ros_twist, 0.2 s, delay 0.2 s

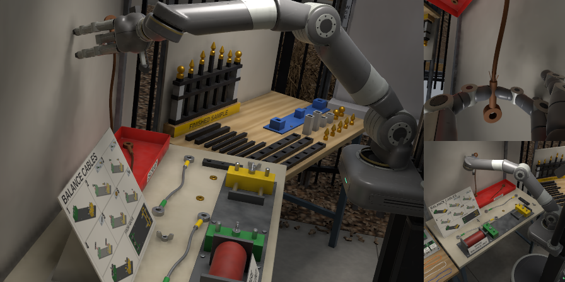R 849 46 1304, 58 -70 -41, 77 64 0, 5, tips 0 -17 158, 30 95 176, 0 11 160, -30 91 178. Camera 548 1756 1751, 0 -93 -38, -99 -5 13

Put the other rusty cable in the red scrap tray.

twist: {linear: {x: -0.014, y: -0.085, z: -0.207}, angular: {x: 0.12, y: 0.06, z: 0.01}}
gripper: {position: 0.000}
thumb: {thumb_x: 0.000, thumb_y: 0.000, thumb_z: 0.000}
index: {index_x: 0.000, index_y: 0.000, index_z: 0.000}
middle: {middle_x: 0.000, middle_y: 0.000, middle_z: 0.000}
ring: {ring_x: 0.000, ring_y: 0.000, ring_z: 0.000}
